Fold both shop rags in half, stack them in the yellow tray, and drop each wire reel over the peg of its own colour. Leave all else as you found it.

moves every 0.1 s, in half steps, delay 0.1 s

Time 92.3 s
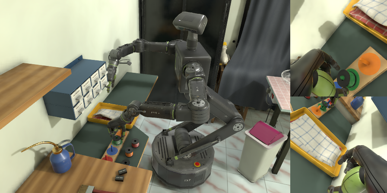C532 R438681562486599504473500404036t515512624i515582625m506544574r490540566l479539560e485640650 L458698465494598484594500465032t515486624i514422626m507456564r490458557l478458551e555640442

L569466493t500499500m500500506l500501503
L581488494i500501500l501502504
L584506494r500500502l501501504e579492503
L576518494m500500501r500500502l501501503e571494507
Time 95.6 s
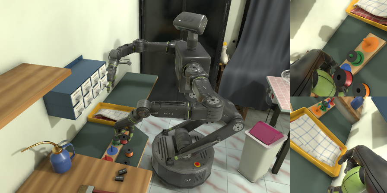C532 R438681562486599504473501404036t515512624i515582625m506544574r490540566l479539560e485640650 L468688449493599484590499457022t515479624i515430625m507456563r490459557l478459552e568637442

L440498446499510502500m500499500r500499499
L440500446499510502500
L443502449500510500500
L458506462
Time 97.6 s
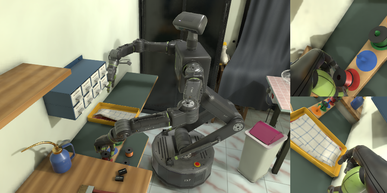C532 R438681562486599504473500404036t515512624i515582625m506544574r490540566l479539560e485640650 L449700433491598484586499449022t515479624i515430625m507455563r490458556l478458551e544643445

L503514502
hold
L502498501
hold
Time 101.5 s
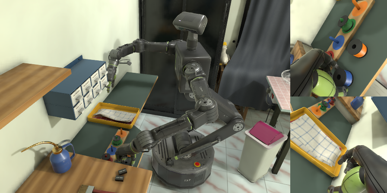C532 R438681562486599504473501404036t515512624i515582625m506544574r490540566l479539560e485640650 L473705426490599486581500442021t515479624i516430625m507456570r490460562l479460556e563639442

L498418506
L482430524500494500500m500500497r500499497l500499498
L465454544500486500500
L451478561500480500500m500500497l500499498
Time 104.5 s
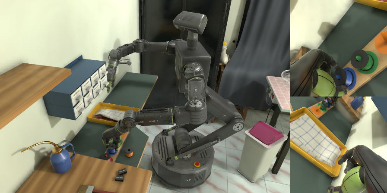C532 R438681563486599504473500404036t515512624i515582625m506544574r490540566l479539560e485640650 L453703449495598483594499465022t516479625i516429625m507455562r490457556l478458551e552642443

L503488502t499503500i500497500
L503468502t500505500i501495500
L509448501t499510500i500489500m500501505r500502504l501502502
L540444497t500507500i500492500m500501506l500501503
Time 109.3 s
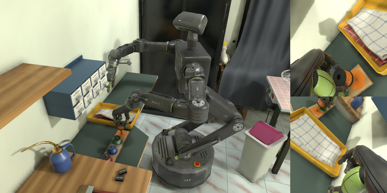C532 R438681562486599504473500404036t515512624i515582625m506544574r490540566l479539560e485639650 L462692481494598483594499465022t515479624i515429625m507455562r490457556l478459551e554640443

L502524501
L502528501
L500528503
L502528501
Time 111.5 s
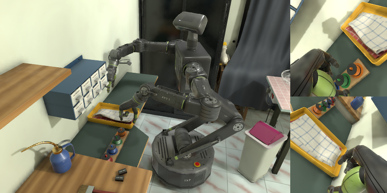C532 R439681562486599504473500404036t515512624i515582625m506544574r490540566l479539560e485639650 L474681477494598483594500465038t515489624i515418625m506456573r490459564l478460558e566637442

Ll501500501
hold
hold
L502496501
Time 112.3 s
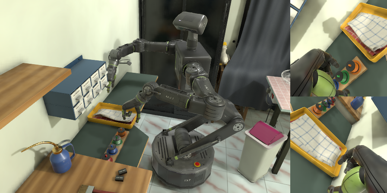C532 R438681562486599504473500404036t515512624i515582625m506544574r490540566l479539560e485639650 L477680477494598484594499465038t515489624i515418625m506456574r490460566l479460559e569636442

hold
hold
hold
hold
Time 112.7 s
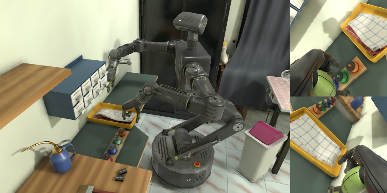C532 R438681562486599504473500404036t515512624i515582625m506544574r490540566l479539560e485639650 L477680477494598484594499465038t515489624i515418625m506456574r490460566l479460559e569636442

done
